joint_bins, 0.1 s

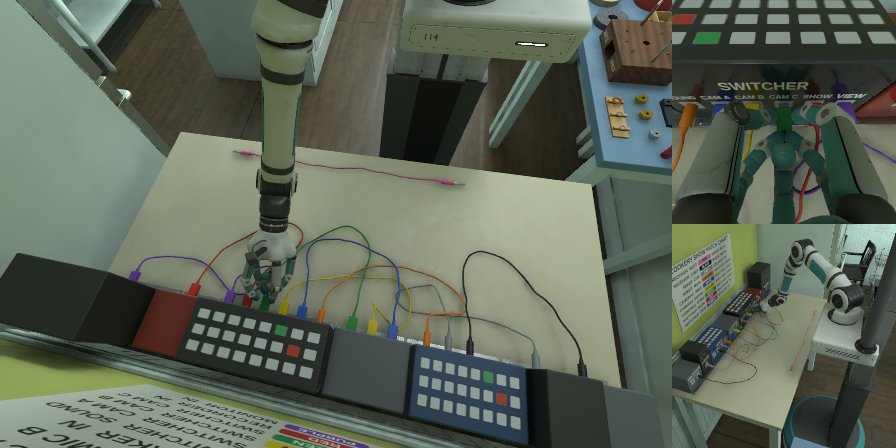R joints 37 66 94 -50 -36 163, 665 -310 64, 77 -1 -64, -52 -59 -62, 23, tips 0 -28 146, 27 -9 147, 4 9 145, 12 -17 93, -8 0 145. Torso joints 856. Base. Camera 763 -84 735, -39 -15 -91, -21 97 -7

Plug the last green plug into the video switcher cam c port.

128 128 127 128 129 129 13 128 128 128 128 128 128 128 128 128 128 128 128 128 128 128 128 128 128 128
